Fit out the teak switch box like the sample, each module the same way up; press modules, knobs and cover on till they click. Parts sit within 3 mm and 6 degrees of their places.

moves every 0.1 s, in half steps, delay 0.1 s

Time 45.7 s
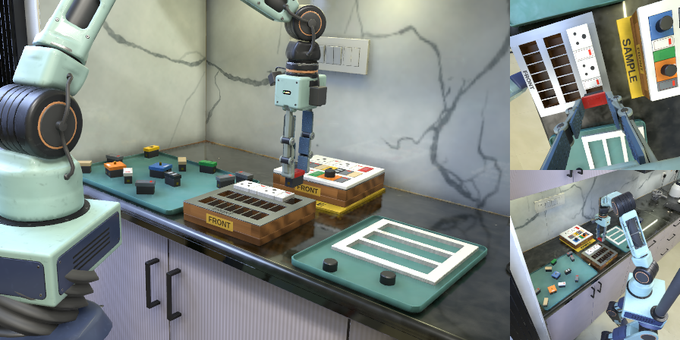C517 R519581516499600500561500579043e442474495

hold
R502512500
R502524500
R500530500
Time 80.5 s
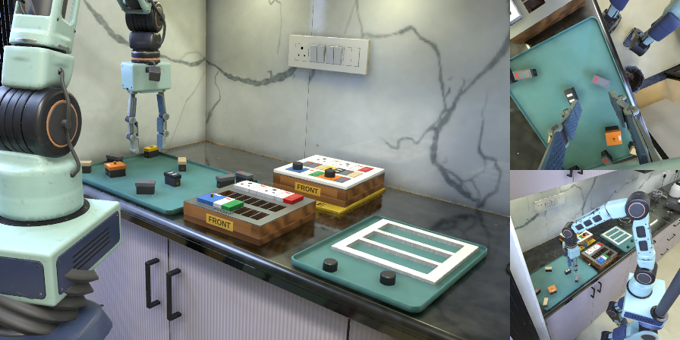C517 R433581559500600500422500437056e421464485

R412500586502510502500
R418500581502508502500e471530558
R429500572502506500500
R439500560502506500500
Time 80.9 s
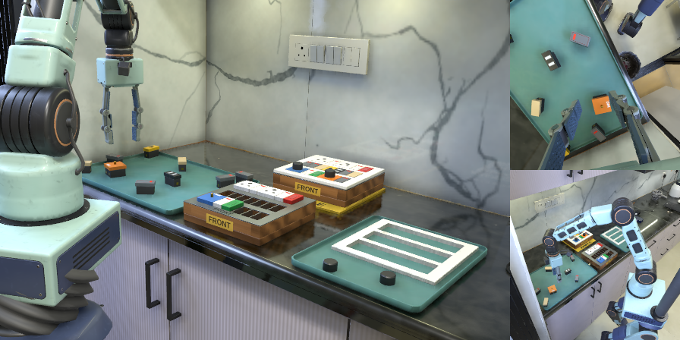C517 R414581577500600499418500443056e416471500

R461500539
R482500518
hold
R502500500
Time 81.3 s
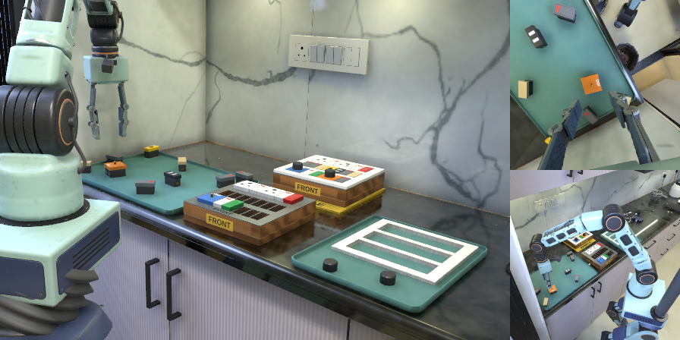C517 R405581587501600499416500445056e413475507

hold
hold
R511524491
R520546481
